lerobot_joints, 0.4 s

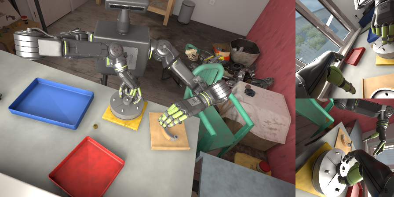R joints 118 20 -91 133 -109 68 -135, 328 46 100, 40 -15 -91, 34 94 0, 51, tips 15 16 125, 23 81 125, 6 82 125, -10 40 65, -21 39 59. L joints 56 48 -14 99 102 -82 -33, 489 217 172, 28 -38 -88, -28 84 -46, 96, tips 15 12 123, 21 -106 124, 4 -106 125, -13 -107 122, -28 -104 102. Torso joints 229. Base. Camera 853 12 733, -64 16 -76, 4 99 16
{"right_j1.pos": 118.1, "right_j2.pos": 19.7, "right_j3.pos": -90.7, "right_j4.pos": 132.6, "right_j5.pos": -108.6, "right_j6.pos": 68.0, "right_j7.pos": -134.8, "right_grip.pos": 53, "right_thumb_x.pos": 15.1, "right_thumb_y.pos": 15.5, "right_thumb_z.pos": 124.6, "right_index_x.pos": 23.5, "right_index_y.pos": 80.7, "right_index_z.pos": 125.4, "right_middle_x.pos": 6.1, "right_middle_y.pos": 81.9, "right_middle_z.pos": 125.3, "right_ring_x.pos": -10.1, "right_ring_y.pos": 40.1, "right_ring_z.pos": 64.9, "right_little_x.pos": -21.1, "right_little_y.pos": 39.0, "right_little_z.pos": 58.7, "left_j1.pos": 56.3, "left_j2.pos": 47.9, "left_j3.pos": -14.2, "left_j4.pos": 99.0, "left_j5.pos": 101.9, "left_j6.pos": -82.1, "left_j7.pos": -33.0, "left_grip.pos": 100, "left_thumb_x.pos": 15.0, "left_thumb_y.pos": 12.0, "left_thumb_z.pos": 123.1, "left_index_x.pos": 21.1, "left_index_y.pos": -105.6, "left_index_z.pos": 124.2, "left_middle_x.pos": 4.0, "left_middle_y.pos": -106.2, "left_middle_z.pos": 125.3, "left_ring_x.pos": -12.5, "left_ring_y.pos": -106.9, "left_ring_z.pos": 121.5, "left_little_x.pos": -28.1, "left_little_y.pos": -104.4, "left_little_z.pos": 102.2, "t1.pos": 229.5, "forward.pos": 0.0, "left.pos": 0.0, "turn_left.pos": 0.0}

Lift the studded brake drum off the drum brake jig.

{"right_j1.pos": 117.6, "right_j2.pos": 19.6, "right_j3.pos": -91.2, "right_j4.pos": 133.0, "right_j5.pos": -109.5, "right_j6.pos": 68.0, "right_j7.pos": -134.3, "right_grip.pos": 58, "right_thumb_x.pos": 15.0, "right_thumb_y.pos": 11.3, "right_thumb_z.pos": 124.5, "right_index_x.pos": 23.5, "right_index_y.pos": 82.9, "right_index_z.pos": 125.4, "right_middle_x.pos": 6.1, "right_middle_y.pos": 82.3, "right_middle_z.pos": 125.2, "right_ring_x.pos": -10.1, "right_ring_y.pos": 40.2, "right_ring_z.pos": 66.0, "right_little_x.pos": -20.6, "right_little_y.pos": 39.1, "right_little_z.pos": 59.8, "left_j1.pos": 56.3, "left_j2.pos": 47.9, "left_j3.pos": -14.2, "left_j4.pos": 99.0, "left_j5.pos": 101.9, "left_j6.pos": -82.2, "left_j7.pos": -33.0, "left_grip.pos": 100, "left_thumb_x.pos": 15.0, "left_thumb_y.pos": 12.0, "left_thumb_z.pos": 123.1, "left_index_x.pos": 21.1, "left_index_y.pos": -105.6, "left_index_z.pos": 124.2, "left_middle_x.pos": 4.0, "left_middle_y.pos": -106.2, "left_middle_z.pos": 125.3, "left_ring_x.pos": -12.6, "left_ring_y.pos": -106.9, "left_ring_z.pos": 121.5, "left_little_x.pos": -28.2, "left_little_y.pos": -104.4, "left_little_z.pos": 102.2, "t1.pos": 229.5, "forward.pos": 0.2, "left.pos": 0.0, "turn_left.pos": 0.0}
